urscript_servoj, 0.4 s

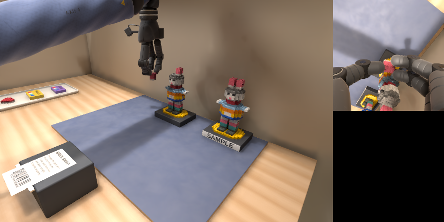R joints 30 -3 -7 79 -2 -109 -17, 888 -134 177, 1 -2 -100, 89 45 0, 12, tips 0 -18 158, 15 13 158, -15 19 161. Torso joints 926. Base. Camera 417 -638 356, 67 60 -43, 68 -74 2
servoj([0.5262, -0.0580, -0.1168, 1.3871, -0.0425, -1.9016, -0.3006])
rq_move(235)
set_thumb([0.000, -0.018, 0.158])
set_index([0.015, 0.013, 0.158])
set_middle([-0.015, 0.019, 0.161])
set_torso([0.926])
set_base([0.000, 0.000, 0.0000])

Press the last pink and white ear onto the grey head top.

servoj([0.5851, -0.0174, -0.1159, 1.3634, 0.0336, -1.9170, -0.1782])
rq_move(255)
set_thumb([0.000, -0.014, 0.156])
set_middle([-0.015, 0.012, 0.158])
set_base([0.000, 0.000, 0.0002])
